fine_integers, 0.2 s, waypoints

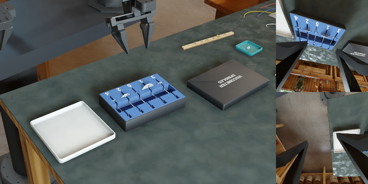R 406 -251 234, -2 -5 -100, 3 100 -5, 66. L 551 128 159, 42 -9 -90, 19 98 -2, 66. Camera 1256 -595 744, -56 58 -60, 70 71 3
40557,-25060,23437,-531,-31178,820,6600,55089,12775,15924,2488,26869,-776,6553

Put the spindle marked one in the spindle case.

40566,-25044,23414,-535,-31181,801,6600,54722,12815,15932,2560,26904,-616,6512
